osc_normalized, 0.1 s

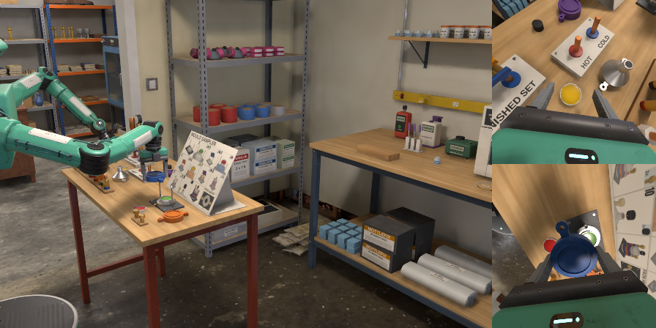R 672 -164 138, -1 0 -100, 99 11 -1, 83. L 596 389 73, 44 -46 -77, -72 -69 -1, 77. Base. Camera 331 -2049 788, 36 88 -30, 93 -38 0

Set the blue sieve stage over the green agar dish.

[0.050, -0.013, -0.008, 0.000, 0.000, 0.000, -0.32, 0.000, 0.000, 0.000, 0.000, 0.000, 0.000, -0.40, 0.000, 0.000, 0.000]
